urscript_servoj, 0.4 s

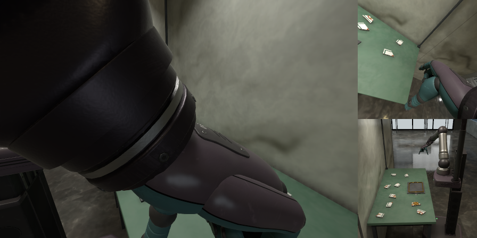R joints 78 33 8 83 37 58 -92, 322 -467 262, 0 0 -100, 100 2 0, 72, tips 15 -12 123, 15 106 124, 6 44 74, -10 40 67, -21 39 60. Torso joints 778. Base. Camera 259 -558 425, 32 88 -35, 94 -34 0
servoj([1.3680, 0.5830, 0.1394, 1.4533, 0.6514, 1.0080, -1.6037])
rq_move(64)
set_thumb([0.015, -0.012, 0.123])
set_index([0.015, 0.106, 0.124])
set_middle([0.006, 0.044, 0.074])
set_ring([-0.010, 0.040, 0.067])
set_little([-0.021, 0.039, 0.060])
set_torso([0.778])
set_base([0.000, 0.000, 0.0000])

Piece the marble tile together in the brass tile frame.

servoj([1.1982, 0.6812, 0.2392, 1.3625, 0.4857, 1.1502, -1.7656])
rq_move(65)
set_index([0.016, 0.106, 0.124])
set_little([-0.022, 0.039, 0.059])
